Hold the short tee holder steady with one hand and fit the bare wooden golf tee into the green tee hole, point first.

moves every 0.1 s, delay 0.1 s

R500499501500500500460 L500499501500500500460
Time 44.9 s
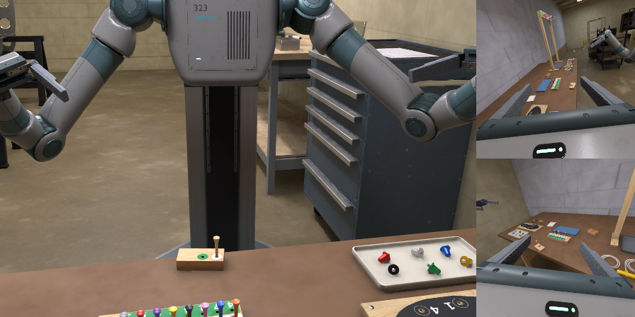C520 R409550439570527435429528436128e367595540 L587536441412517456456508590128e621576533

R503501500500499501460 L495502500501499499460
R508505498500497502460 L487506499502498498460
R516511495500493505472 L473513496503497496460
R525518492500490507500 L460520494505495494460
R532522489499487510500 L450526492507494493473
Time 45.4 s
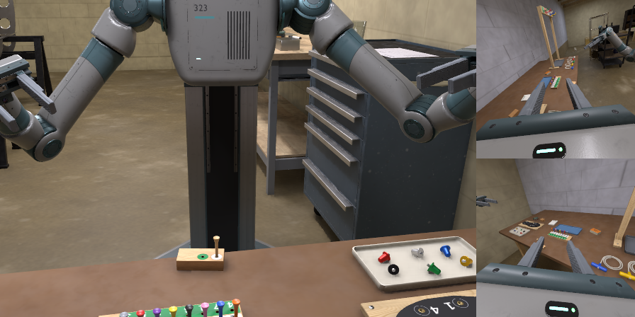C520 R415554437574531440433525430060e367594538 L578541439415523453453506588030e619579533

R538526487499485511500 L444528492508493492500e484516500
R540527485499484512500 L441528493508493492500e482516496
R541528484500484512500 L439529494508492492500e480515493
R542528484500484513500 L439528494508492492500e479513490
R542528484500484513500 L439528494508492492500
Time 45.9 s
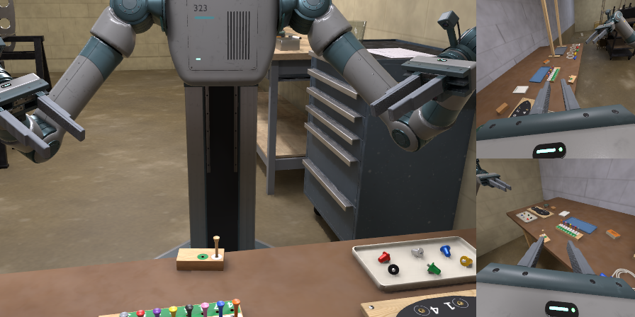C520 R432566431579544457447514416060e370591526 L554553435424538448445502583028e613585532

R541528484499484513500 L439528494508493491500
R541528485499484513500e522489462 L439528494508493491500
R540528485499483512500 L440529493508493491500
R540529486500483513500 L441529493508492492500e458511475
R539529486500484513500 L441531492508492492500e439518473
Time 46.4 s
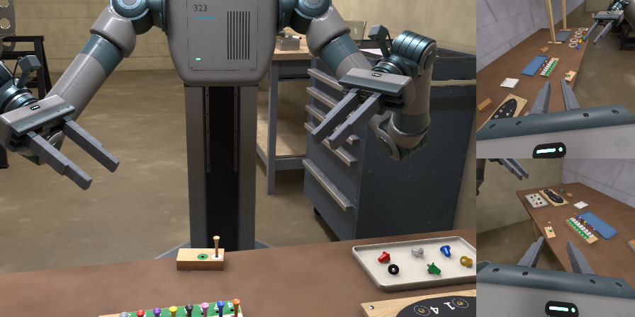C520 R448578424578557475466506406060e378586512 L530565432435553446436500577028e601588524

R538530487500484513500 L442532491508492491500e418525473
R538531489499484513500 L443533489508492491500e404525476
R537531490499484512500 L444534488509492490500e401521481
R535531492499484512500 L447536486509492491500e405515487
R533531494499485512500 L451537485509492491500e407510493
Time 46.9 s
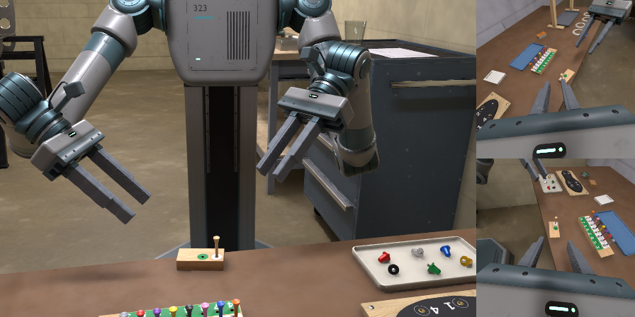C520 R463591419571570492488501401060e389581498 L507579426448567447428499570028e566597515

R528527496499487511500 L458535486508493491500e417506498
R522522498499490508500 L468529488506494493500e431502501
R514514499500494506500 L479520492504496495500e453500502
R508507500500497503500 L490511496502497497500
hold
